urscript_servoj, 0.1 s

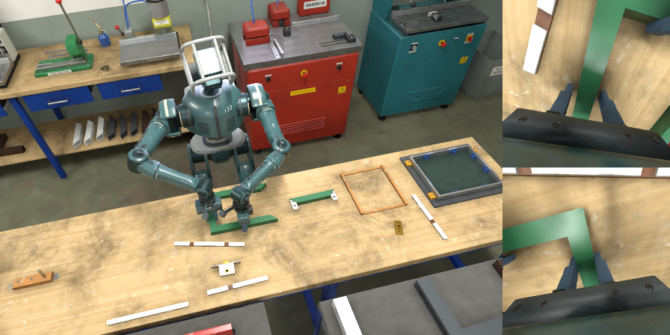R joints 97 28 -108 92 -84 75 63, 489 -111 916, 1 0 -100, -2 -100 0, 30. L joints 81 6 -83 59 79 -91 -39, 556 21 916, 0 1 -100, -100 2 0, 48. Torso joints 394. Base. Camera 1459 -77 2250, -67 11 -73, 22 97 -5
servoj([1.7000, 0.4900, -1.8900, 1.5983, -1.4695, 1.3020, 1.1006]) # right
rq_move(186) # right
servoj([1.4152, 0.1111, -1.4444, 1.0310, 1.3809, -1.5918, -0.6771]) # left
rq_move(144) # left
set_torso([0.394])
set_base([0.000, 0.000, 0.0000])

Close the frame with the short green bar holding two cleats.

servoj([1.6985, 0.4895, -1.8905, 1.5976, -1.4711, 1.3000, 1.1006]) # right
rq_move(254) # right
servoj([1.4442, 0.1255, -1.4516, 1.0512, 1.4087, -1.6044, -0.6697]) # left
rq_move(139) # left
set_torso([0.395])
